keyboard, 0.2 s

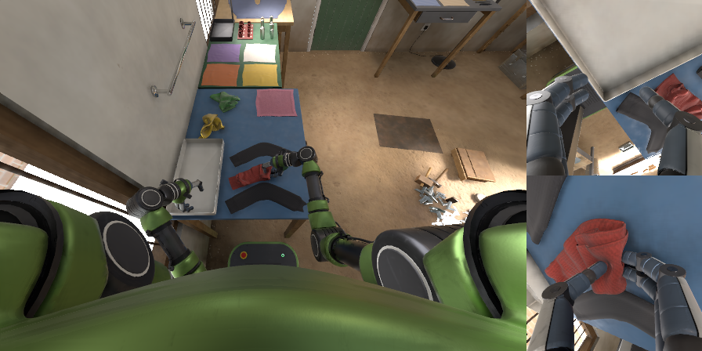R 28 794 421, -43 90 5, 90 43 -11, 17, tips 0 -18 144, 12 16 145, -12 17 145. L -284 693 248, 7 99 13, 51 -15 84, 66, tips 0 42 146, 12 -41 147, -12 -41 147. Base. Head 0 63. Camera 1575, 0 89 45, 100 0 0

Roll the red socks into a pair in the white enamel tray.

R> a3 r8 q1 l4 x3 L> x1
